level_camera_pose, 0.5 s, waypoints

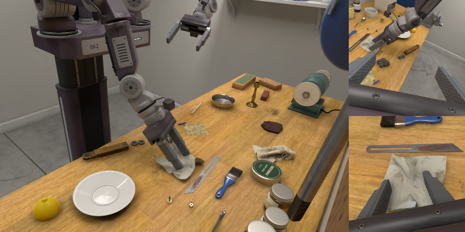R 53 477 589, 58 79 -20, -33 0 -95, 60. L 48 215 951, -39 44 -81, -91 -8 40, 110. Camera 1395, 3 49 87, 100 -6 0
R513619397558579480467500405060 L512554488461544419409492540110

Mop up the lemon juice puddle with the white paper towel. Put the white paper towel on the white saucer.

R511619401558579480468500405060
